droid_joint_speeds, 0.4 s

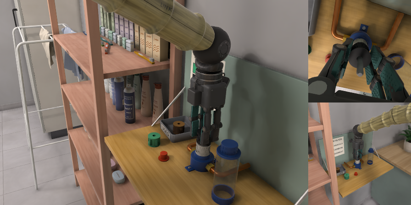R joints 134 30 8 75 -30 -60 5, 857 -499 106, 1 0 -100, -11 -99 0, 35. Torso joints 555. Camera 404 -951 482, 50 76 -42, 84 -55 0

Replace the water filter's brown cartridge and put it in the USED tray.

[0.01, 0.00, 0.00, 0.00, 0.00, -0.01, 0.00, 1.00, 0.001]
